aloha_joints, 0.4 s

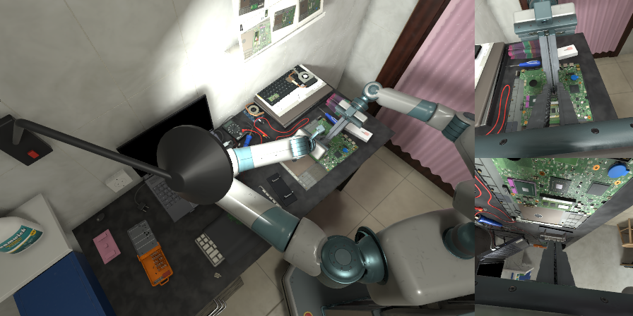R joints 66 28 -74 80 128 -73 -80, 571 19 116, -43 76 -49, -87 -49 0, 1. L joints 86 47 -104 128 48 -34 40, 560 39 138, 37 -67 -64, -87 -49 1, 13. Torso joints 641. Base. Camera 24 460 1131, 47 -4 -88, -19 -98 -5
[1.505, 0.825, -1.808, 2.234, 0.833, -0.601, 0.696, 0.10, 1.157, 0.488, -1.297, 1.395, 2.234, -1.269, -1.395, 0.01, 0.641, 0.000, 0.000, 0.000]

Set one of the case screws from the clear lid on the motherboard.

[1.505, 0.825, -1.808, 2.234, 0.833, -0.600, 0.696, 0.10, 1.057, 0.460, -1.213, 1.294, 2.355, -1.326, -1.521, 0.03, 0.641, 0.000, 0.000, 0.000]
